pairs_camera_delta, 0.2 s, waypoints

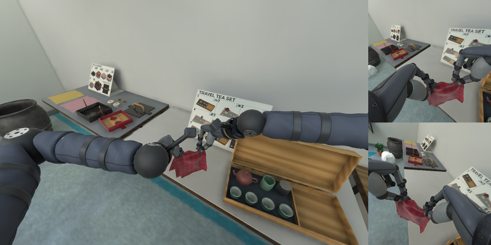R 65 97 536, -33 81 48, -38 -58 72, 0, tips 14 37 125, 25 49 125, 7 53 124, -11 43 56, -22 42 51. L -17 115 508, 43 54 72, 41 59 -69, 0, tips 14 -41 123, 26 -49 125, 8 -53 123, -10 -43 56, -22 -42 51. Base. Camera 637, 0 -81 -58

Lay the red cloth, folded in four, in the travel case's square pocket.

R: position x=+0 y=-1 z=+4 rotation rx=-0.6 ry=-0.5 rz=+0.0 thumb thumb_x=+6 thumb_y=+42 thumb_z=-23 index index_x=-8 index_y=-20 index_z=-10 middle middle_x=-3 middle_y=-17 middle_z=-10 ring ring_x=+0 ring_y=+0 ring_z=+0 little little_x=+1 little_y=-1 little_z=+1 | L: position x=+0 y=+0 z=+3 rotation rx=+0.0 ry=-0.3 rz=-0.2 thumb thumb_x=+6 thumb_y=-36 thumb_z=-21 index index_x=-8 index_y=+20 index_z=-10 middle middle_x=-4 middle_y=+14 middle_z=-8 ring ring_x=+0 ring_y=+0 ring_z=+0 little little_x=+0 little_y=+0 little_z=+0 | base forward=-1 left=+0 turn_left=-0.3
